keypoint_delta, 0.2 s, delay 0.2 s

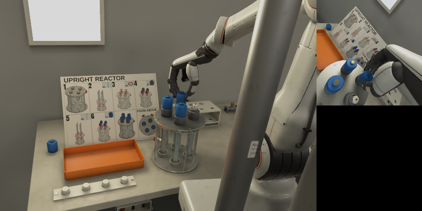R 118 379 928, 0 100 0, -71 0 70, 29, tips 21 40 176, 34 90 178, 8 90 178, -14 61 80, -31 60 72. Base. Camera 642, 3 42 91, 100 -7 0

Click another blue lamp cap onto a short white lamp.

R500508500489500510510499489t506542484i496479493m500480492r500500500l501500500 B500500500
